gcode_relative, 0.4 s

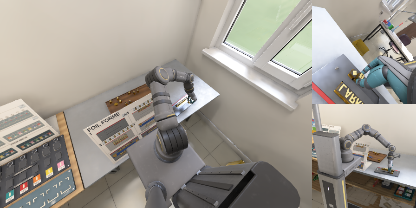R 247 -377 39, 15 3 -99, -98 -12 -15, 6, tips 13 26 105, 13 51 106, 5 37 57. Base. Head -34 58. Camera -3 119 766, 44 -30 -84, -57 -82 0

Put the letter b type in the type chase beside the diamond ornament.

G91 G1 X-2.1 Y0.0 Z-2.9 A0.0 B1.3 C0.0 S0.0
